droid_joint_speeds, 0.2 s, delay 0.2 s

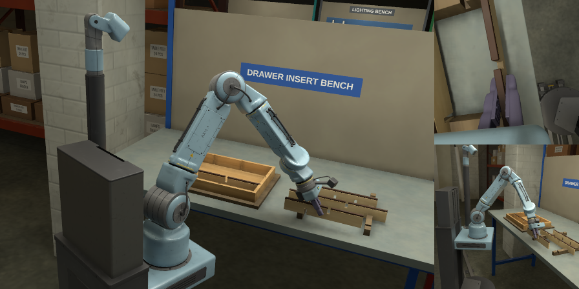R joints -6 30 -40 119 -24 13 -120, 491 -275 941, 21 -52 -83, -93 -38 0, 7. Torso joints 476. Base. Camera -686 -907 1631, 68 65 -35, 71 -70 6

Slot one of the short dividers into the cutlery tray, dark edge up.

[-0.61, -0.36, -0.14, 0.43, -0.33, -0.25, 0.10, 1.00, 0.000, 0.000, 0.000, 0.00]
